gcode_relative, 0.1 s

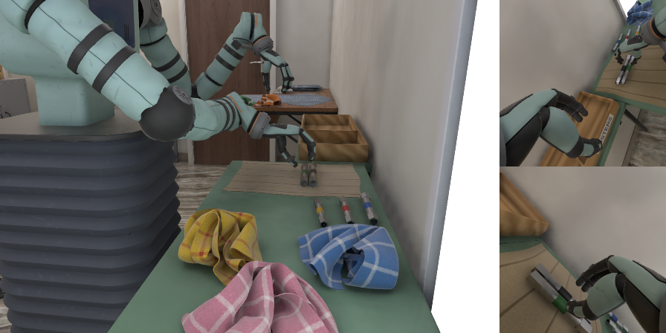R 476 96 48, 44 0 -90, 90 1 44, 26, tips 13 20 105, 18 59 105, 3 59 105. L 394 347 193, 0 0 -100, -90 43 0, 39, tips 13 -13 104, 18 -66 105, 4 -65 105. Base. Camera 482 -786 297, -14 95 -29, 99 14 -1

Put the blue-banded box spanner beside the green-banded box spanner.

T1 G91 G1 X5.8 Y-9.4 Z2.9 A0.0 B1.4 C-0.2 S26.1
T2 G91 G1 X0.0 Y0.0 Z0.0 A0.0 B0.0 C0.0 S39.3
